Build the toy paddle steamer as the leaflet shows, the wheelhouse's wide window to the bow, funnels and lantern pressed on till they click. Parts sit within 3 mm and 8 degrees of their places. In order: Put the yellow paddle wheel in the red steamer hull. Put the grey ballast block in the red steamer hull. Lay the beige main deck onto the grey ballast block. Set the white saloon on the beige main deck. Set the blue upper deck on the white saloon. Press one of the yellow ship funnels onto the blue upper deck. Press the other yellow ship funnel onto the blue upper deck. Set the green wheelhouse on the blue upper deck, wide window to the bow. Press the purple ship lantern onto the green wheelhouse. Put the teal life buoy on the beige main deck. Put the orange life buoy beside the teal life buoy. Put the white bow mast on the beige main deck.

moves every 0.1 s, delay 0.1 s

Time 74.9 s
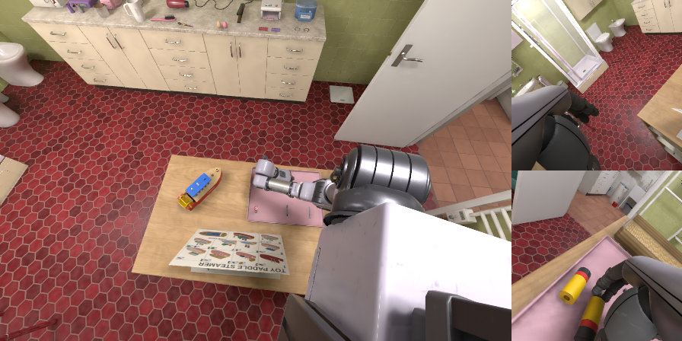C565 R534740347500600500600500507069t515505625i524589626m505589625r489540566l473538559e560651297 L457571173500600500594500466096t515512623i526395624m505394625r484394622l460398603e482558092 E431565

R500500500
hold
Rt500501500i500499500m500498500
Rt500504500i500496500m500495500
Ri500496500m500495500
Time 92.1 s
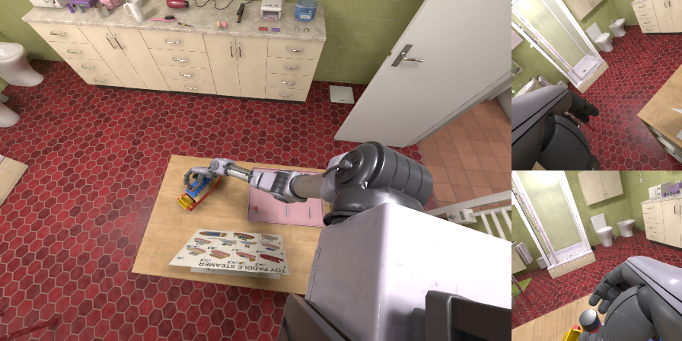C565 R419712327446559440424495564033t516521624i523571625m505569625r488542560l472540554e525647303 L457571173500600500594500466096t515512623i526395624m505394625r484394622l460398603e482558092 E431565

R527489508508490503500t500501500r500499504l500499504
R534492509511486504500l500499503
R542497510513482506500
R545501509514480507500t500501500
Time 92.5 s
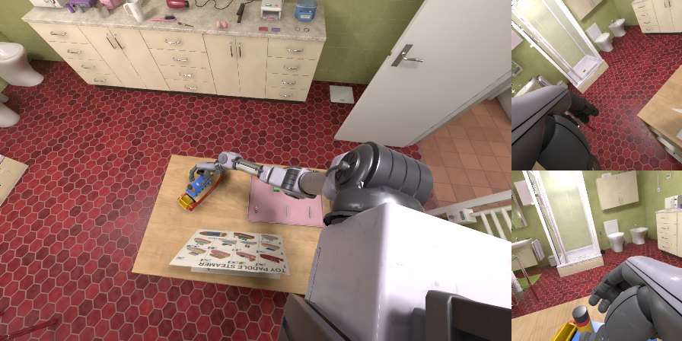C565 R429708330451564441416485553033t515523624i523571626m505570626r489540565l473538559e536648308 L457571173500600500594500466096t515512623i526395624m505394625r484394622l460398603e482558092 E431565

R547503510516478507500
R548505510516478507500
R548506510516478506500
R549506509516478506500
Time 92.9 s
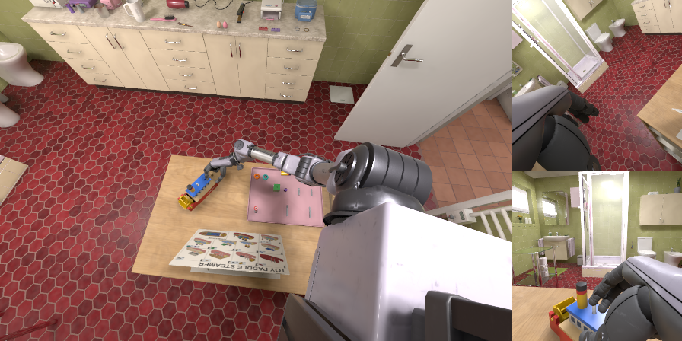C565 R448709334462573443408468521032t515523624i523571626m505570626r489540566l473538560e547644318 L457571173500600500594500466096t515512623i526395624m505394625r484394622l460398603e482558092 E431565

R549507509516478507500
R549508509516478507500
R549508509516478507500
R549509509516477506500
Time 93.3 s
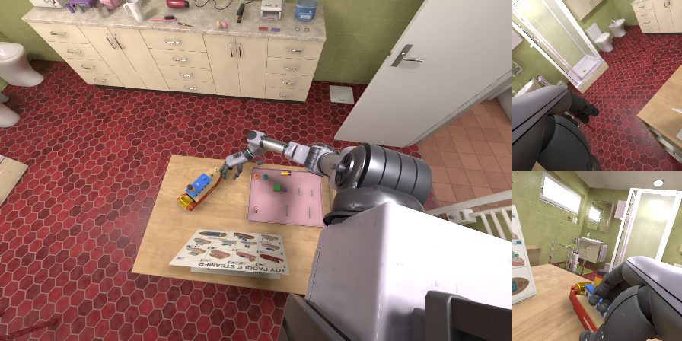C565 R469712339471582451410459484032t515523624i523571626m505570626r489540566l473538560e555639326 L457571173500600500594500466096t515512623i526395624m505394625r484394622l460398603e482558092 E431565

R548509509516478506500
R548510508516478506500
R549511508516478506500
R549512508516478506500
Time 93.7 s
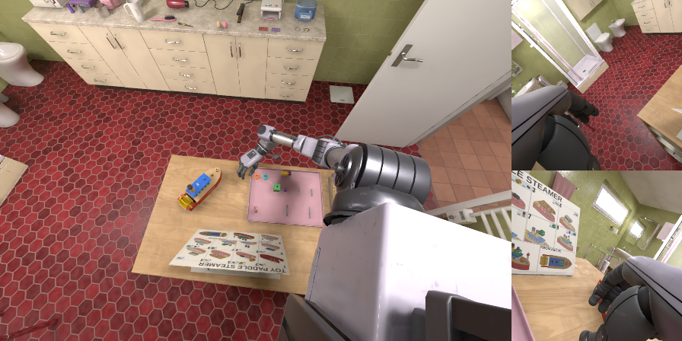C565 R489716343476590464426459447032t515523624i523571626m505570626r489540566l473538560e561635330 L457571173500600500594500466096t515512623i526395624m505394625r484394622l460398603e482558092 E431565

R549512508516479506500
R550513508516478506500
R549513508516478506500
R549514509517478506500
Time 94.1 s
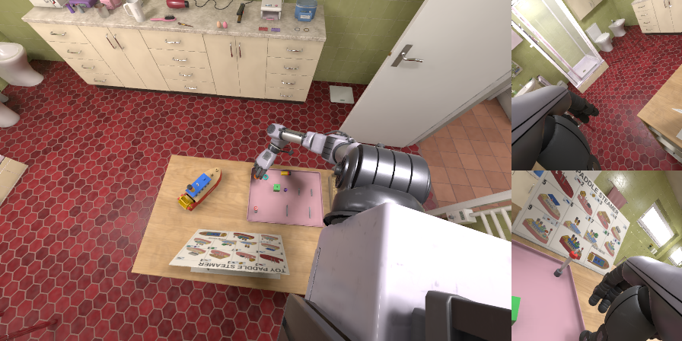C565 R510721347476594478451468419032t515523624i523571626m505570626r489540566l473538560e568632332 L457571173500600500594500466096t515512623i526395624m505394625r484394622l460398603e482558092 E431565

R550515508517479506500
R549516508516479506500
R544515507514481506500
R536514506512484505500
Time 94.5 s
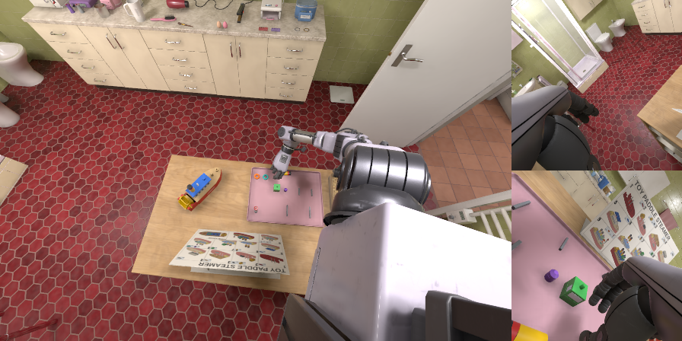C565 R530728352471595492481487403032t515523624i523571626m505570626r489540566l473538560e577628332 L457571173500600500594500466096t515512623i526395624m505394625r484394622l460398603e482558092 E431565

R526511504509488503500
R517507503506492502500
R508503502
R503501501501499500500
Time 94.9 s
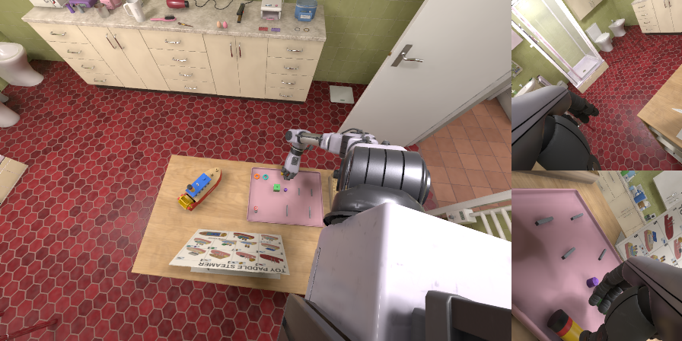C565 R542732354466594499500499400032t515523624i523571626m505570626r489540566l473538560e580627331 L457571173500600500594500466096t515512623i526395624m505394625r484394622l460398603e482558092 E431565

hold
hold
R499503499
R499506498
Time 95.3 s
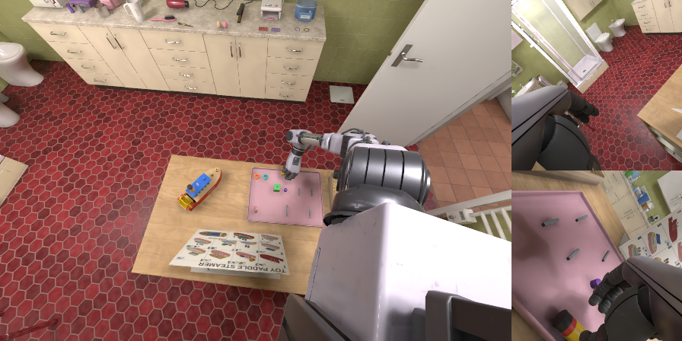C565 R543732355466594500501500400032t515523624i523571626m505570626r489540566l473538560e581627331 L457571173500600500594500466096t515512623i526395624m505394625r484394622l460398603e482558092 E431565

R498508498
R499508498
R499506496
R500504493
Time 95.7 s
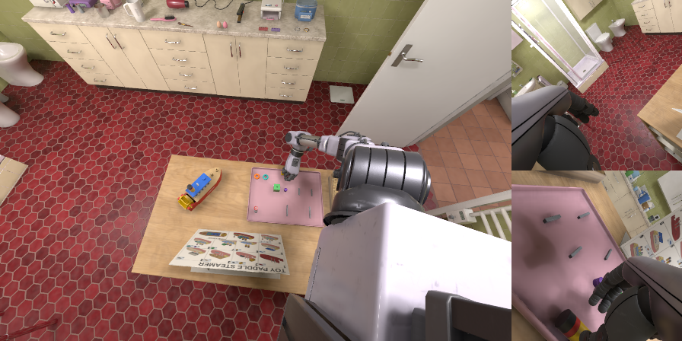C565 R542735354466594500501500400032t515523624i523571626m505570626r489540566l473538560e578630330 L457571173500600500594500466096t515512623i526395624m505394625r484394622l460398603e482558092 E431565

R500501491
R500500489
R500501487
R500501487
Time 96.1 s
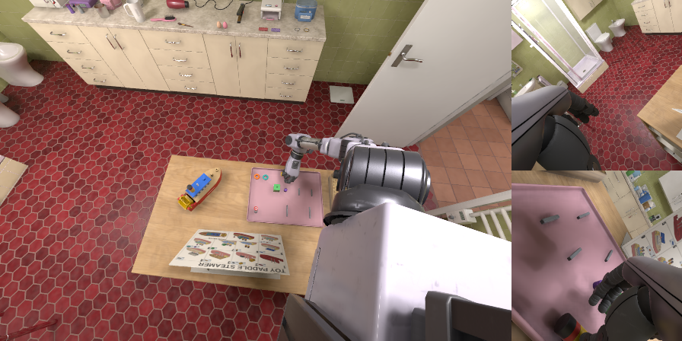C565 R542736351466594500501501400034t514522624i523571626m505570626r489540566l473538560e581630328 L457571173500600500594500466096t515512623i526395624m505394625r484394622l460398603e482558092 E431565

R500498490
R500495493t502504501
R503494500
R506494508t501501500
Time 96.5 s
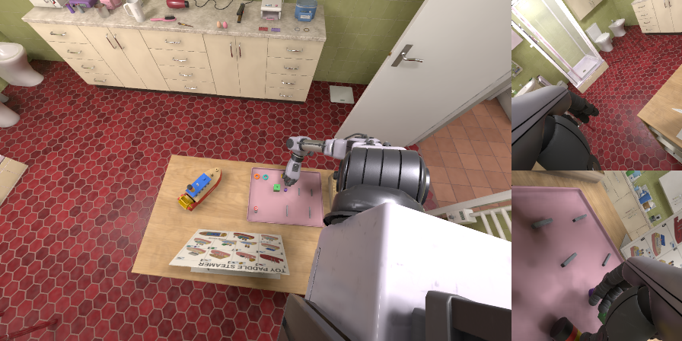C565 R542735347466594500501501400033t515523624i523571626m505570626r489540566l473538560e585628327 L457571173500600500594500466096t515512623i526395624m505394625r484394622l460398603e482558092 E431565

R509496514
R510498516
R508500514t499499500
R507500510
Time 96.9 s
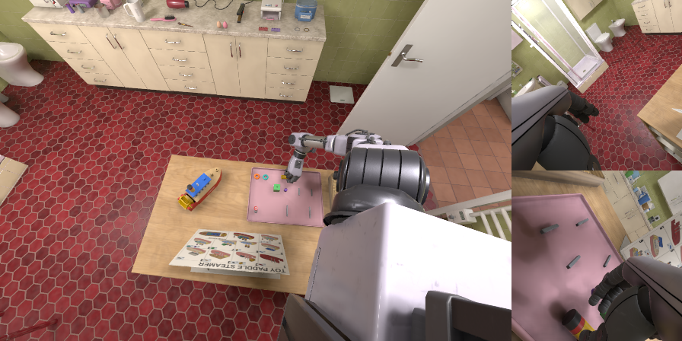C565 R545733352466594500501500400031t516524624i523571626m505570626r489540566l473538560e584626330 L457571173500600500594500466096t515512623i526395624m505394625r484394622l460398603e482558092 E431565

R503500505
hold
R500500500
hold
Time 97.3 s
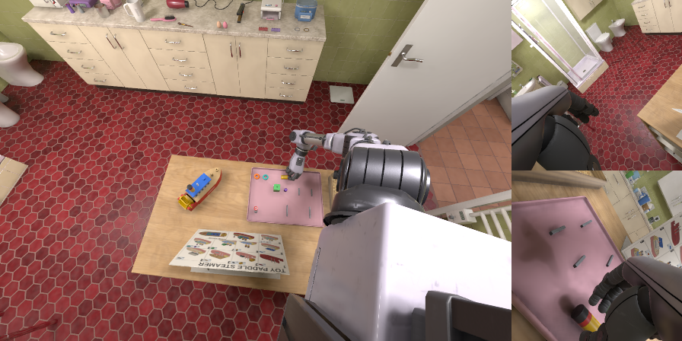C565 R547733354466594500501500400032t515524625i523571626m505570626r489540566l473538560e582627331 L457571173500600500594500466096t515512623i526395624m505394625r484394622l460398603e482558092 E431565

Rt500499500m500501500
R500501499t500497500i500502500m500503500
hold
R500502497
R499503496
